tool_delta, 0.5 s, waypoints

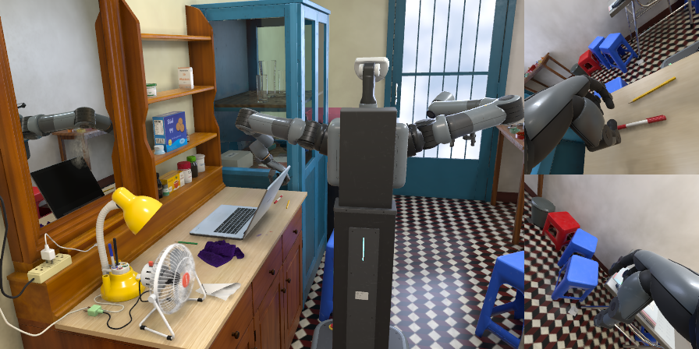R 891 432 1906, 0 100 -1, 100 0 -8, 52, tips 16 -1 124, 28 93 125, 6 43 74, -13 41 66. L 67 667 2112, 0 100 0, -100 0 4, 9, tips 17 -28 107, 26 -64 109, 6 -44 75, -13 -40 67. Base. Camera 741, -1 28 96, 100 3 0

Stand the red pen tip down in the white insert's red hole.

R501499500500500500501t500500500i500500500m500500500r500500499 L523507576500500500501t500500501i500500500m500500499r500500500 B500500500
